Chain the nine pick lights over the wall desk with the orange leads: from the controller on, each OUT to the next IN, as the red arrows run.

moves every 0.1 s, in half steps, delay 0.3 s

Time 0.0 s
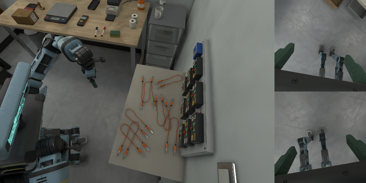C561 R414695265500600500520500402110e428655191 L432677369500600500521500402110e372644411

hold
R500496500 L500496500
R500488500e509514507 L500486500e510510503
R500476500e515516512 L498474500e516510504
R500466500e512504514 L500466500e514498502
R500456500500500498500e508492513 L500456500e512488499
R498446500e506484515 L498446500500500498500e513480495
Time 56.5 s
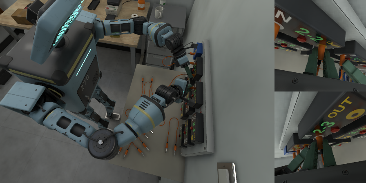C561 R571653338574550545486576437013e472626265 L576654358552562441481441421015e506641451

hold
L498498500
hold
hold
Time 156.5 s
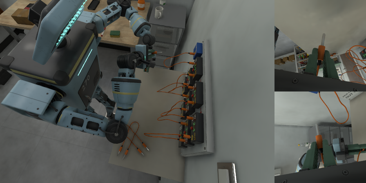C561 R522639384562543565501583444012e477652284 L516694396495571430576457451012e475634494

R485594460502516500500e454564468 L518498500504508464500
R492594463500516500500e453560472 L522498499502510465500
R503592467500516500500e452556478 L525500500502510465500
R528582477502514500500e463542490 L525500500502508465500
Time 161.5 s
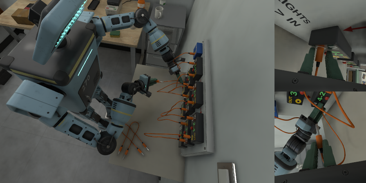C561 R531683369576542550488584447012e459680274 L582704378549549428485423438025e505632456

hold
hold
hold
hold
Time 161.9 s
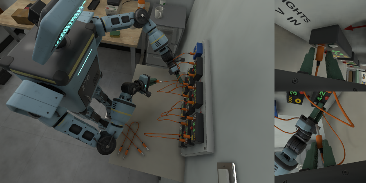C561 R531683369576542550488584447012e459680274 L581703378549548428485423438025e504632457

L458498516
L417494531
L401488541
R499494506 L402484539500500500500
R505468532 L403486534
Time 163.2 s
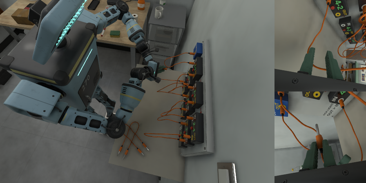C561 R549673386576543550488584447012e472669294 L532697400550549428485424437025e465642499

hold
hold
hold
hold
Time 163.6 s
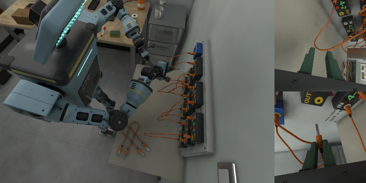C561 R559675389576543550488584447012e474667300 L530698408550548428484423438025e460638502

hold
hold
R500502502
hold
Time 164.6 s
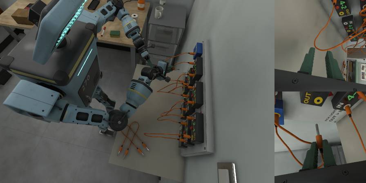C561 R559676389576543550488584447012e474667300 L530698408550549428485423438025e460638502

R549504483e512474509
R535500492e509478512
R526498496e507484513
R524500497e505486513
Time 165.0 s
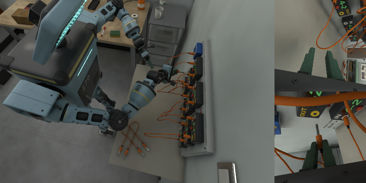C561 R568679384576542550488584447012e475665300 L530698407550549428485423438025e460638502

R525502494e505486513
R525500494e505484513
R527500492e506484515 L500502500
R527500492500502498500e504484516
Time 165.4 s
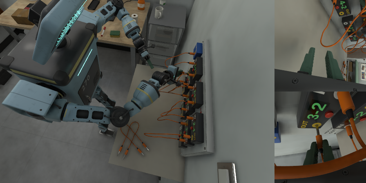C561 R575679382576542550488584447012e477660304 L530698408550549428485423438025e460638502

R529500491e504486516
R529500491
R527500492
R525500492
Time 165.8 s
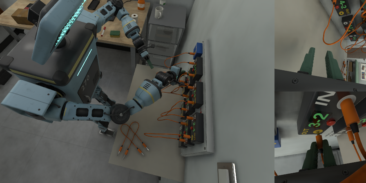C561 R579679381575543550488584447012e478657306 L529698408550548428484423438025e460638502

R523500493
R525500492
hold
R523500493
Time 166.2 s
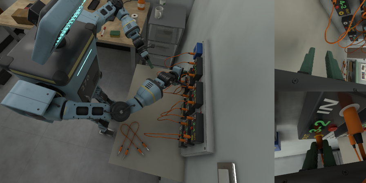C561 R581679381575543550488584447012e478655308 L529698407550548428484423438025e460638502

hold
R521500493
R513500495
R505500497499504496513
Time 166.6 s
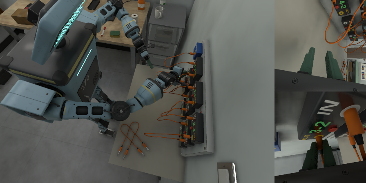C561 R581679381575543550487584447012e478655308 L529698408550548428484423438025e460638502

R503500497
hold
hold
hold
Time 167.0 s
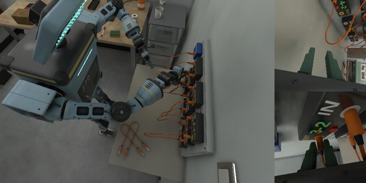C561 R582678380576543549488584447023e478656307 L530698408550548428484423438025e460638502

hold
hold
hold
hold
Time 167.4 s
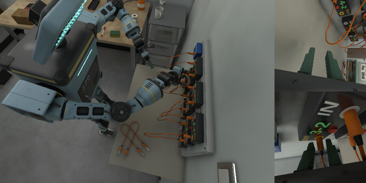C561 R581679381576542549488584447025e478656307 L530699408550549428485423438025e460638502

hold
R500498498
hold
R500500500
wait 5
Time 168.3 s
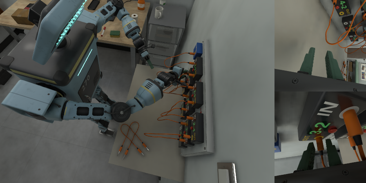C561 R581678380576542549488584447025e478656307 L530699408550549428485423438025e460638502

R465496500 L495492487501496512500
R431490502 L490484476499494523500
R412486500e481540437 L488478466500494527500
R402484500 L485478462501492531500
R391486500 L487476460500490535500
R389486501e474540457 L487476460498490537500
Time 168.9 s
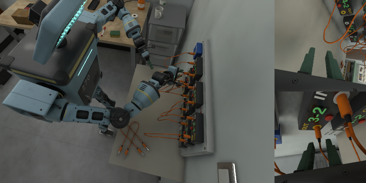C561 R569677381576542549488584447025e475663298 L528696403545555430497422437025e463637501

R391486498e475532463 L488474458498490535500
R391492488496504501500e476530468 L488476458500490535500
R399504470493512504500e477528472 L488476458500490535500
R418518445487522507500e480522474 L487476460498490535500
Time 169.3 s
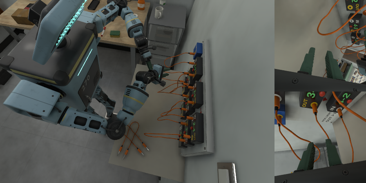C561 R548674381576542549488584447025e471670290 L525691396535564432520424438025e468636498

R435528425481528508500e482516473 L489474460498490535500
R448534416480530511500e482512477 L489474460498490535500e540480468
R454536414478532513500e485512481 L489476460500490535503
R454536414478532513500e486510483 L489476460499490533500
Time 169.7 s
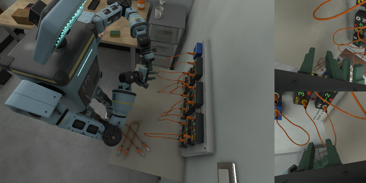C561 R528676372580548537479579443025e466676283 L522686387522571434544432441025e477634493

R454536416481532515500e486510483 L487476460498490535503
R456536414483534516500e484510483 L486474458498490535500
R456534414484534518503e484512483 L488476458498490535503
R454536414484532518500e481512482 L489476460498490535500
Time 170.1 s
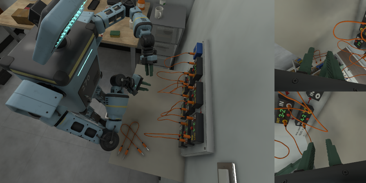C561 R518683354581558510459567439025e462678278 L520681378507575434565446446030e485630486

R458532425486528518503e496488472 L490478463499492531503
R468524442489522515500e527432459 L491482471499494523500
R477518454492518512500e540408458 L493486479500496518500
R480518459494516510500e532420468 L494490483500496516500
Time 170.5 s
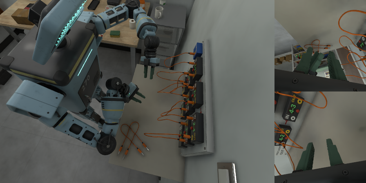C561 R508691335572568485437554444030e458681274 L517675369492574433581465452036e492628478

R478518460494516510500e521436475 L494490481498494517503
R469522444493522514500e512436473 L491484471499492523500
R461528427492528520504e505438466 L489474460498492529503
R456532418493530522500e493454461 L484466440498492529500
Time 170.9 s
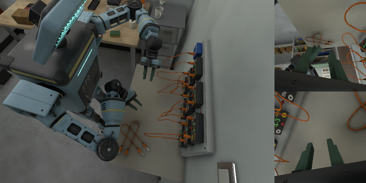C561 R502695324563572470425545451030e465662264 L515672363483572432587479456039e496628472

R456534416495532522500e482474459 L479458425500492525500
R456532416495532522500e472486457 L476448415499496515500
R455532418495532524500e463496455 L478446413499498506500
R455532418497532523500e456504453 L480452421
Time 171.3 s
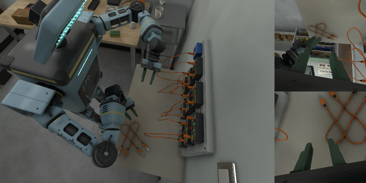C561 R494701310546577456412533465034e465654258 L512666353473567431592496460042e500627466

R455534418499532523500e451508450 L483462436
R457534422501530522500e450506452 L490480463
R460528425501530520500e448502454
R464524434502526518500e452500462 L500498500
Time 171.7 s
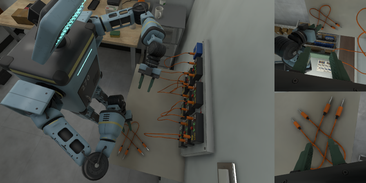C561 R484708291521582446402517488034e457652248 L507655336471566431592500462042e505620451

R472522449503520514500e460498470
R485512471502512508500
R495504489
hold
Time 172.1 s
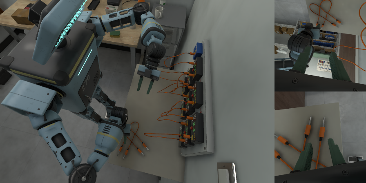C561 R475714276497584446400502508034e446653238 L506654333471566431592500462042e507618447

hold
hold
hold
R503520493
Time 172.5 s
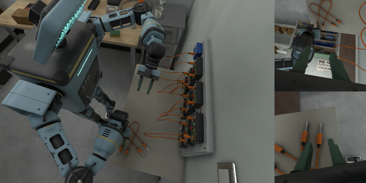C561 R474715273493584446401500512034e443653236 L506653333471566430592500462042e507618447

R507540484
R504540481
R501526485
R498512492
R500504498
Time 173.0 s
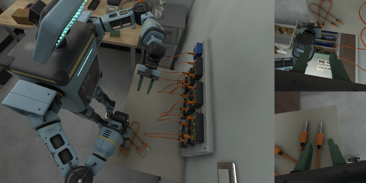C561 R475721271493584446401500512034e442655236 L506654333471566430592500462042e507618447

hold
R500500500500500500466
hold
hold
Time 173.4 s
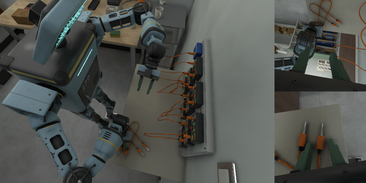C561 R474723270494584446401500512034e441655236 L506653333471566430592500462042e507618447

hold
hold
hold
R505464503500496500500
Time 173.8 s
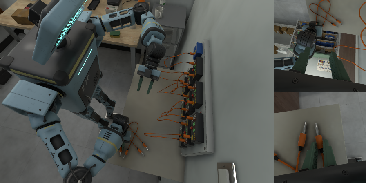C561 R474723270493584446401500512013e441655236 L506653333471566430592500462042e507618447

R508428506500492498500
R513408511499486496500e508454492
R520402516499478494500e518438496
R525398521498474492500e524416499
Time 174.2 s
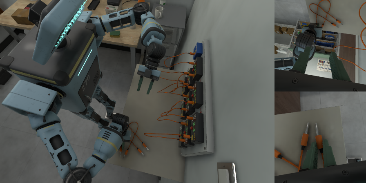C561 R475718270495584446400500510013e441654235 L506654333471566430592500462042e507618447

R526400525500472492500e523400503
R528400524500470492500e516390507
R528400524500470492500e504396507
R528400524502470491500e491404504
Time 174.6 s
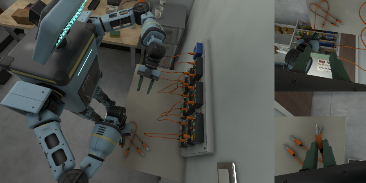C561 R481693275511584446401507490013e445635234 L507654333471566430592500462042e507618447

R528398524502470491500e484420504
R528402522502470491500e480442501
R530400524502470491500e477452499
R528400524504470491500e475458500
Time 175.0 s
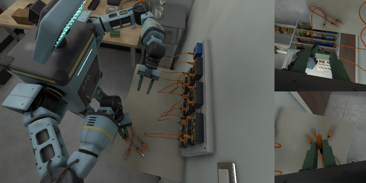C561 R487671280528583452406513468013e444614236 L506654333471566430592500462042e507618447

R528398524504470491500e475462498
R528400524505470493500e477466499
R530398524505470493500
R530398524506470492500
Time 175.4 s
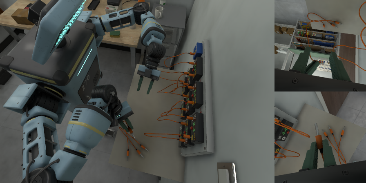C561 R493649286544582462417521448013e439604235 L506654333471566430592500462042e506618447

R528402524506470492500
R528400524506470492500
R529400526507470494500e494472512
R529400526507470494500e499472515
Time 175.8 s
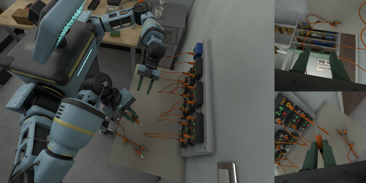C561 R498630290554580476430526433013e436600236 L506653333471566430592500462042e506618447

R529400526507470494500e506476517
R530400524507470494500e508476519
R530398524509470494500 L499498494
R528402524509470496500 L492502467
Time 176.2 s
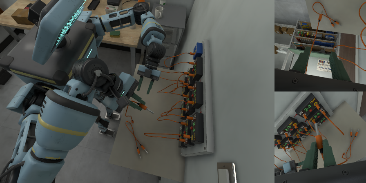C561 R505607296561579493449533421013e435594238 L506654333471566430592500462042e506618447

R528402524509472494500 L487498435
R525416519507474496500 L485500427
R520434514506480499500 L487502442
R510462510503490497500 L493500469
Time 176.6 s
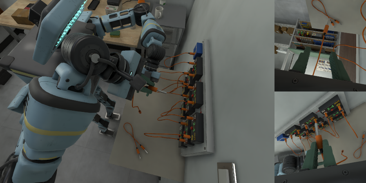C561 R511585301564576512469540414013e438589243 L505653328471566430592500462042e507618444

hold
R500500502
hold
hold
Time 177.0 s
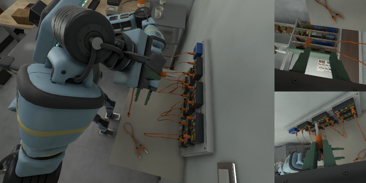C561 R514573304563574523480544412013e442585249 L503654318471566431592500462042e509617433

hold
L500500500
hold
R502502500
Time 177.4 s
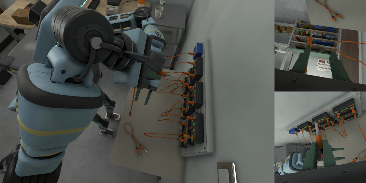C561 R514573304563574523480544412013e442585249 L503653318471566430592500462042e509617433

hold
R500500500
hold
hold
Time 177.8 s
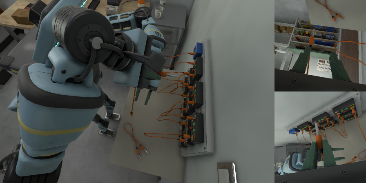C561 R515574304563574523480543412013e443585249 L503653318471566430592500462042e509617433

R500500500
hold
hold
hold
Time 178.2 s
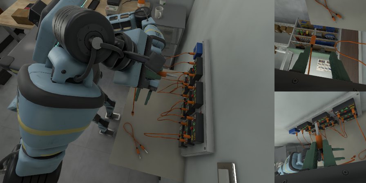C561 R514574304563574523480544412013e443585249 L503653318471566430592500462042e509617433

hold
hold
hold
hold
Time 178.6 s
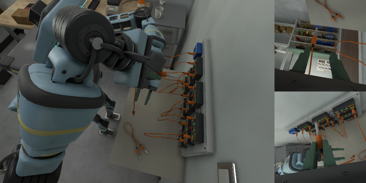C561 R515574304563574523480543412013e443585249 L503653318471566430592500462042e509617433

hold
hold
hold
hold
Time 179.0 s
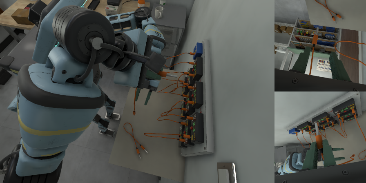C561 R515574304563574523480543412013e443585249 L503653318471566430592500462042e509617433

hold
hold
hold
hold
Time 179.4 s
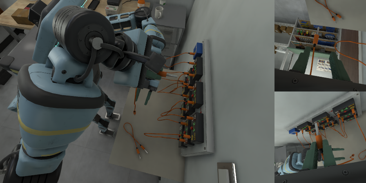C561 R515574304563574523480543412013e443585249 L503653318471566430592500462042e509617433

hold
hold
hold
hold
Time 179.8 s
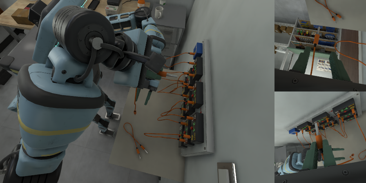C561 R515574304563574523480543412013e443585249 L503653318471566430592500462042e509617433

hold
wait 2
L482524486498500498500
L467546471495500497500
L469550462e503510467
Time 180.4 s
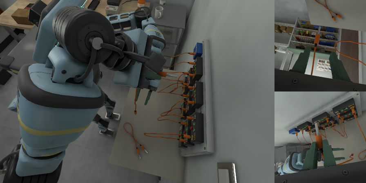C561 R515574304563574523480544412013e443585249 L503653318471566430592500462042e509617433

L481540461
L486530466
L491522478
L496510491
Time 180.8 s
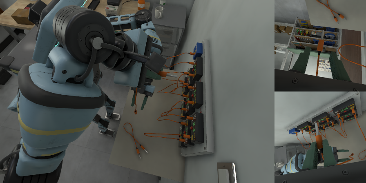C561 R514574304563574522480543412013e442585249 L498662312472565429592498462042e509620426

hold
L500500500
L500500500500500500460
L500500500500500500460
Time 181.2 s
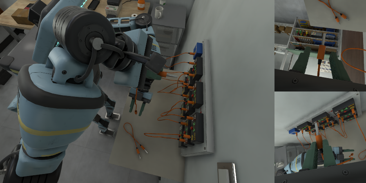C561 R515574304563574523480543412013e443585249 L496666307472565429592498462042e509621423

L500500500500500500462
hold
hold
hold
